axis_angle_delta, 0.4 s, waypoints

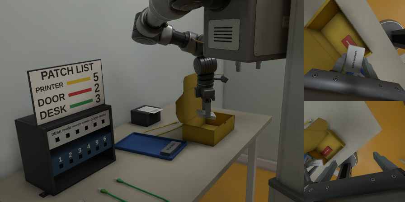R 458 -305 291, 0 0 -100, 0 -100 0, 110. L 407 -35 134, 9 -10 -99, -92 37 -12, 48. Base. Camera -513 625 501, 88 -39 -27, -42 -91 -4

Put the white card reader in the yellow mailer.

right position: 0.0 0.0 0.0
left position: 5.6 -8.2 -1.9; rotation: -0.29 0.06 0.96 38.6; gripper: 4.2
base: 0.0 0.0 0.0
